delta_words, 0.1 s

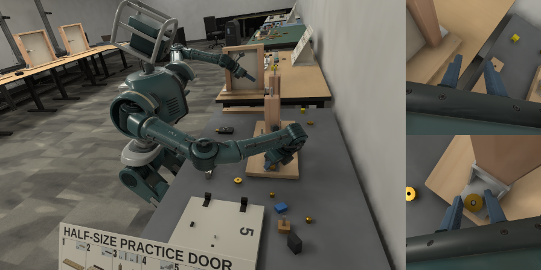R 186 592 778, -27 86 44, 86 1 51, 37. L 237 443 1446, 76 65 10, 13 -1 -99, 38. Base. Camera 1378, -7 48 88, 99 14 0

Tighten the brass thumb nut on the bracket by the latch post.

R near 1 ccw 12 close 15 L right 0
